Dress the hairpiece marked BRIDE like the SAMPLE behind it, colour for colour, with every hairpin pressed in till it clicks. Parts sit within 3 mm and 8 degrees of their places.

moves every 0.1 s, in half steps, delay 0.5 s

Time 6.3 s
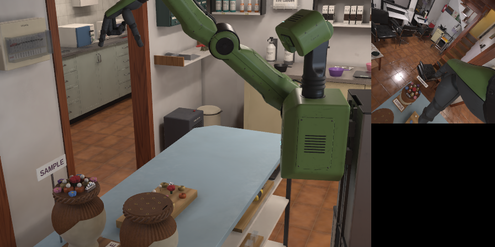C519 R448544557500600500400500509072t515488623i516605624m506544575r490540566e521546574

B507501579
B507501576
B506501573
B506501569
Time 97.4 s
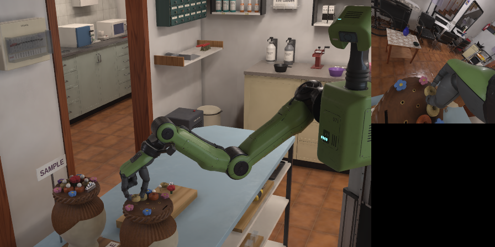C519 R455659549500600500405500467011t515528624i515564625m507545563r489543556e535648583

R500502500t501500500i500499500
Rt500498500i500502500
Rt500497500i501503500
Rt499497500i500504500
R500496500t500493500i500508500m500499503r500499502
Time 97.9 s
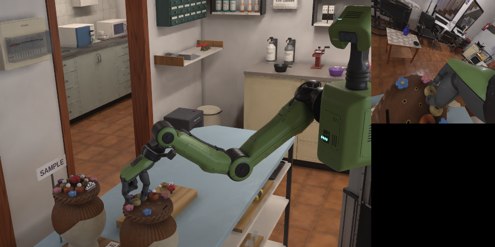C519 R455660548500600500405500467011t515528624i515564625m507545563r489543556e535649583

R500478500t500488500i500513500m500499506r500499505
R501460505500502500500i500511500m500500507
R505452538497516501500m500500506r501499505
R511460576493530500500m500500506r501499505
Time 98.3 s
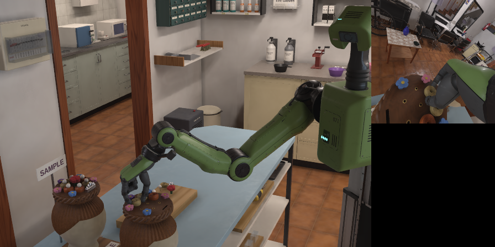C519 R455661548500600500405500467016t515525624i516567625m507545563r489543556e535649583

R512490605491542499500r501499505
R514522618491550499500r500499503
R513552615494548499500
R512570605497542498500
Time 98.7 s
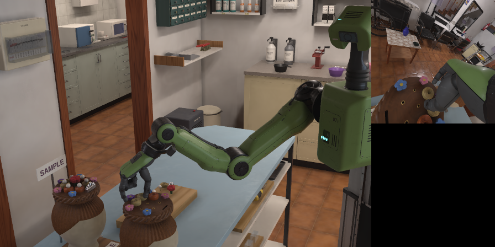C519 R455655549500600499405500469033t515514624i515580625m507544569r489542560e533647584

R512584598499538497500
R511590595501534498500
R511594591504528498500
R514594585505524499500
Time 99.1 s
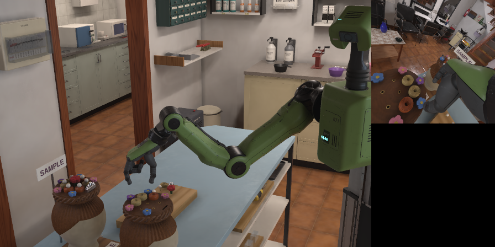C519 R458655571498600493400498501034t515513624i515581625m507544574r490540566e536655599

R518596583505522499500
R522596581505518499500
R523592574507516497500
R523584567507512497500
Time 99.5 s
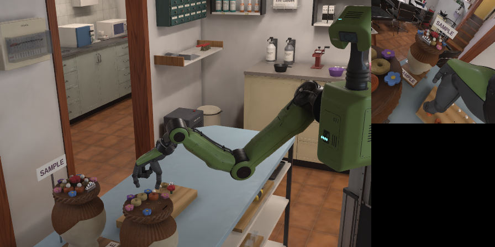C519 R461673592498600493404500528034t515513624i515581625m507544574r490540566e545664615

R517566550
R513546533503504499500
R507522516
hold
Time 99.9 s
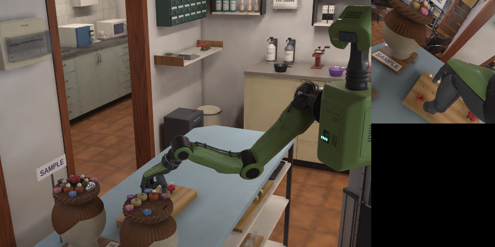C519 R465694609499600497409500542034t515513624i515581625m507544574r490540566e555669627

hold
hold
hold
hold
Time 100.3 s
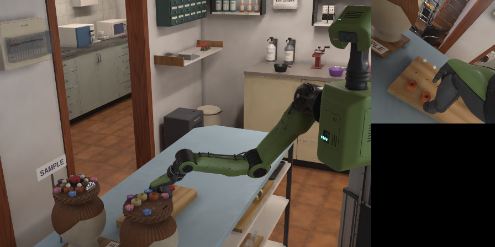C519 R468707619500600500412500547034t515513624i515581625m507544574r490540566e560671632

R500498500
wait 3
R500512500500498500500t500505500i500495500
R501524503500496500500
R501534503500496500500t500505500i500495500
R502534501500496500500t500504500i500495500
R501526498500496500500t500503500i500495500
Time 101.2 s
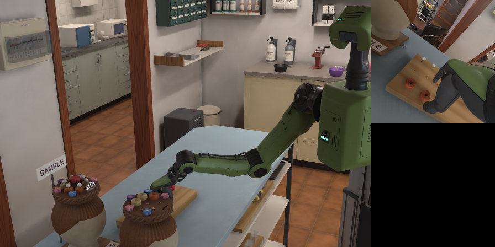C519 R468707619500600500412500547034t515513624i515581625m507544574r490540566e560671632

R501516498t500503500i500495500
R500508500500498500500t500504500i500495500
R500502500i500495500
Rt500504500i500495500
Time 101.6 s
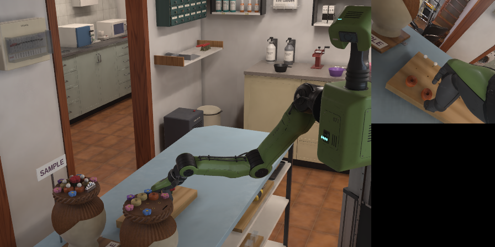C519 R468711620500600500411500545028t515517624i515576625m507544574r490540566e561671632

Rt500504500i500495500
Rt500504500i500495500
Rt499500500i500499500
Rt500504499i500495498
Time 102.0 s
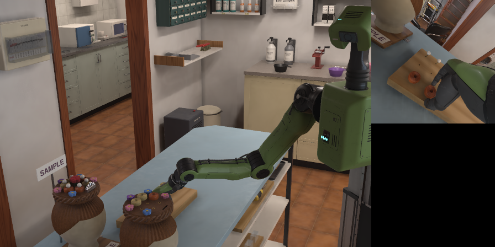C519 R468715619500600500410500543021t516521624i515570625m507544574r490540566e562672632

Rt500509498i501491497m500500497r500500497
R500496500t501512497i501489497
R500480500500504500500i501491498m500500497r500500497
R499458497500506500500t501511498i501490498m500500497r500500497
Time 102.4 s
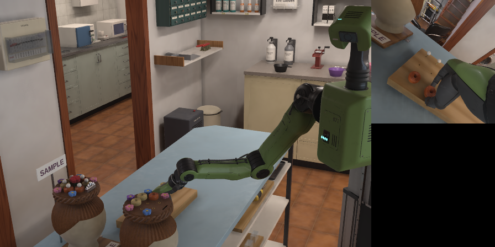C519 R468715619500600500410500543015t516524625i515566626m507544574r490540566e561672632

R495430485500506500500m500500497
R493408473m500500497r500500497
R487392455498498499500m500500497r500501497
R486390441498492496500
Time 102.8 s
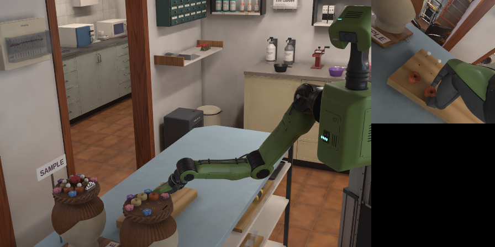C519 R468714619500600500410500543013t515525624i515564625m507544571r490540563e561672632

R486392429498484496500m500500497r500501498
R487398425498478496500
R491402418498472496500m500500497r500501498
R494404413499468497500
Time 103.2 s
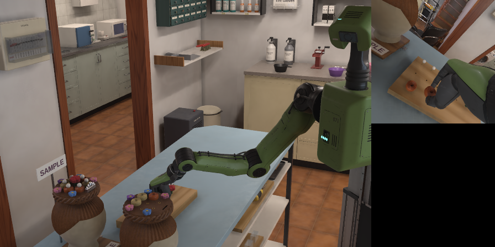C519 R467698616500600500411500546012t515526624i515563625m507544568r490540560e555669629

R497408407498464499500
R499414404500462500500
R503422397499458502500
R507430390501454503500
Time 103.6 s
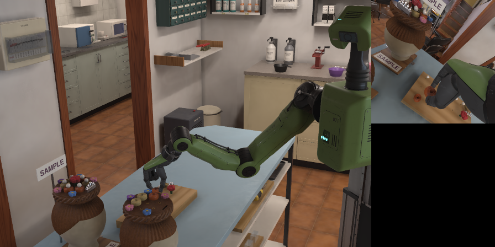C519 R464675601502600498406503534012t515526624i515563625m507544565r490541557e544663617

R511442383502450504500
R516458379502450504500
R519490379500454504500
R520518388498460503500
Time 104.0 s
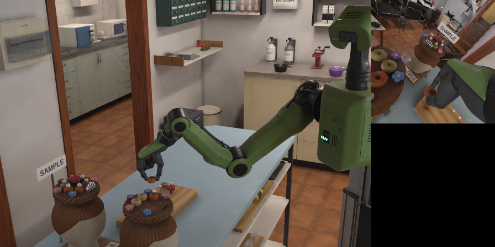C519 R464656581504600498400504507012t515526624i515563625m507544563r490542556e536655601

R518540420499472502500
R512548453498486499500
R506546478498494499500
R502536492
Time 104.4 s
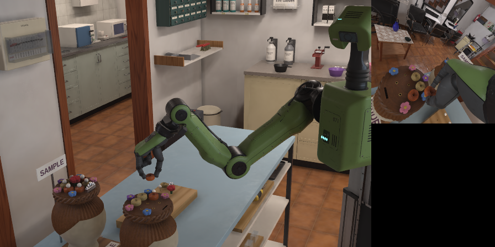C519 R466645557501600501404501471012t515526624i515563625m507544563r490542556e535649583

R503530499
R502526501
R500516500
hold
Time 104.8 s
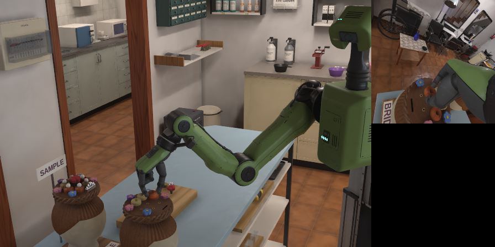C519 R469654542501600500411501455012t515526624i515563625m507544563r490542556e540652577

hold
hold
R500500500t501505499i501495499m500501500
R500502500t499500500i500499500m500500501
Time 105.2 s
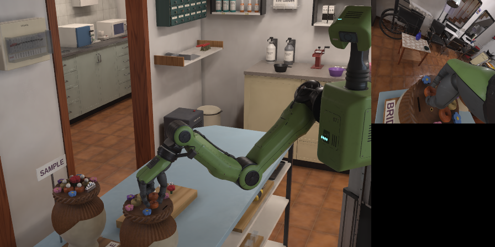C519 R469660541500600500411500455012t515526624i515563625m507544563r490542556e542655578

Rt500498500i500501500m500499500
Rt500497500i500503500m500499500
Rt500497500i500504500
R500496500t500493500i500510500m500500503r500499502
R502478501t500488500i500515500m500500506r500499505
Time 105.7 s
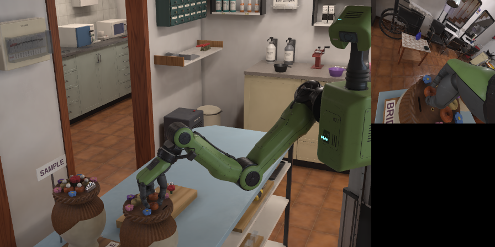C519 R469660541500600500411500455013t515526624i515564626m507544563r490542556e542655578

R499458506500502500500t501491500m499501507r500498507
R492442533500510500500m499500506
R486440566502520501500m500500505r500500505
R479466597504528500500t500499500r500500503
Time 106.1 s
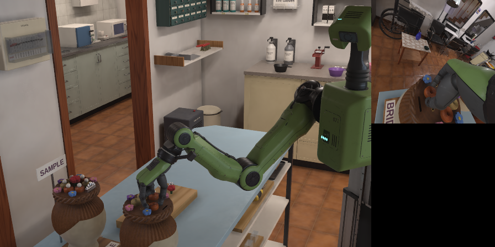C519 R469660541500600500411500455019t515521624i515569626m507543564r490542556e542655578

R474502617507532500500m500500502
R473538619509532501500r500500501
R476562611511526502500
R479580602512520503500
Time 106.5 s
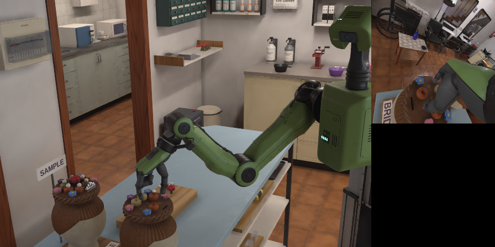C519 R467649548500600501408500461034t515513624i515581626m506543572r490540564e537651581

R482590596512516503500
R488598591514512504500
R491602585514508504500
R495606579514504504500
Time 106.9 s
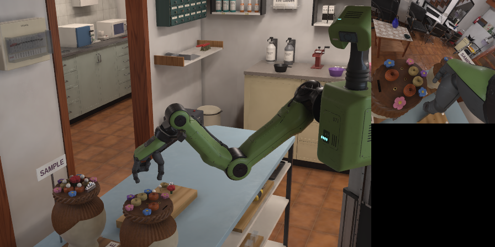C519 R463654570500600505402501481035t515512624i515581626m506543574r490540566e535653592

R499608572513502501500
R504608560511498502500
R506604548508496502500
R505582531506494501500
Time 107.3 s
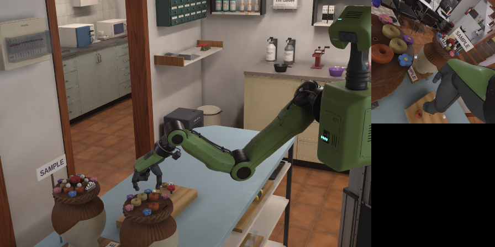C519 R459676592499599516400500492035t515512624i515581626m506543574r490540566e543663611

R503556514
R502528504
R502510501500498500500
hold
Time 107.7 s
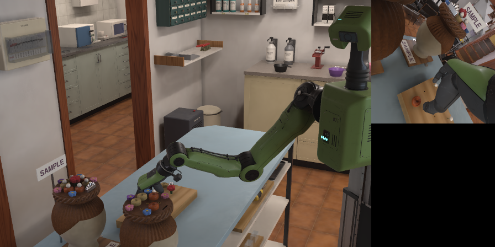C519 R460699606498597524400500492035t515512624i515581626m506543574r490540566e552669620

hold
R500512500t500504500i500496500
R500524500500498500500t500505500i500495500
R500532500t500505500i500495500
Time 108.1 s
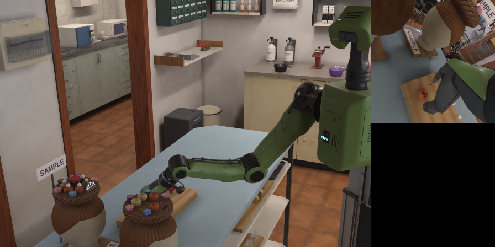C519 R460707608497597525401500490035t515512624i515581626m506543574r490540566e554670621

R500532500500496500500t500504500i500494500
R500524500t500504500i500495500
R500514500t500504500i500494500
R500506500t500504500i500494500
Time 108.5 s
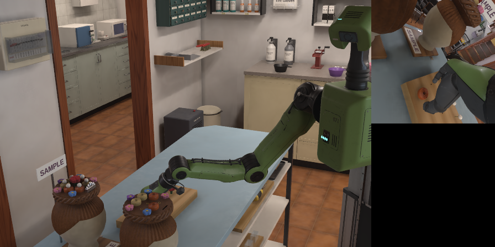C519 R460709608497597526401500489031t515515624i515578626m506543574r490540566e555671621

Rt500504500i500494500
Rt500504500i500494500
R500500500t500504500i500494500
Rt499504500i500494500
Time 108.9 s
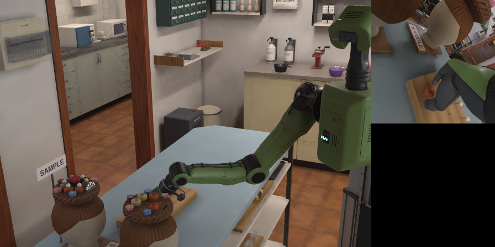C519 R460715608497597526401500487023t515519624i515572626m506543574r490540566e556671621

Rt500502500i500496499
Rt500506499i501493498m500500499r500500499
R500500500t501511497i502489496m500500497r500500497
R500488500t501512497
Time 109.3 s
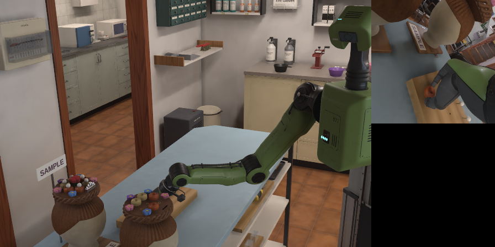C519 R460715608497597526401500487017t516523624i515566626m506543574r490540566e556671621

R500468500500502500500t501513497i502488497m500500497r500500497
R499438495500504500500i501488497m500500497r500500497
R498410485m500500497
R497390470500500500500m500500497r500500497
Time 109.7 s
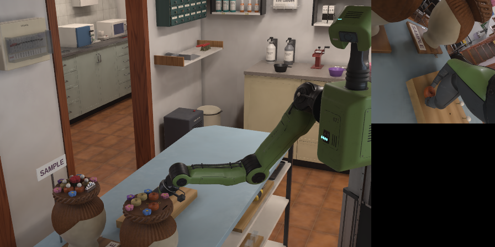C519 R460715608497597526401500487014t515524624i516564626m506543573r490540565e556671621

R498382457500494500500
R498382445501488498500m500500497r500501497
R498382436501482498500
R501388428501478498500m500500497r500501498
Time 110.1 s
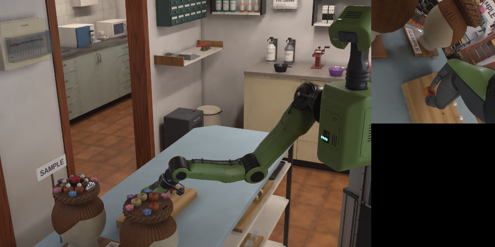C519 R460703607497597526401500489012t516525624i515563625m506544569r490540561e553670621

R503394420500474500500
R502400410500468500500
R503408402500464500500m500501498r500501499
R503422393500462500500
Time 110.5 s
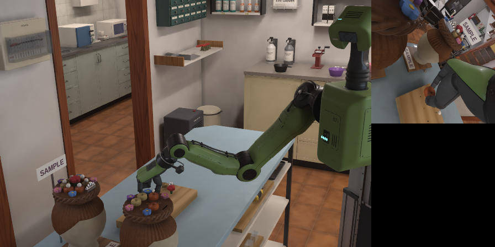C519 R459677596495596526402500481012t516526624i515563625m506544566r490541558e545664613

R503440385500460500500
R503462378500460500500
R504488372498462499500
R505516389498470499500
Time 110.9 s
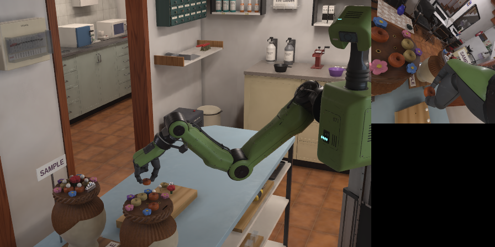C519 R459656577489596525409500459012t516526624i515563625m507544564r490542557e536655598

R505536421497480501500
R505544456497490501500
R504542481
R500534496
